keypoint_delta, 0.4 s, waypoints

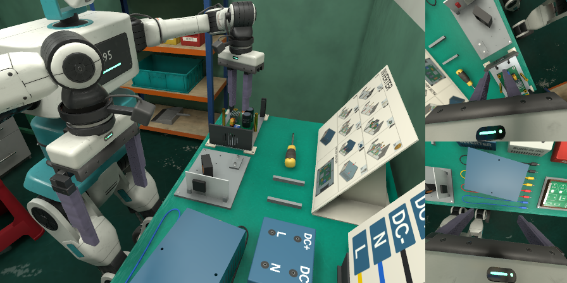R -175 372 345, 0 100 0, -37 0 -93, 128. L 72 411 794, 0 100 0, -77 0 64, 38. Base. Camera 579, -1 57 82, 100 3 0

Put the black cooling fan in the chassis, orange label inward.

R500500500 L463490446473501463526501537 B500500500
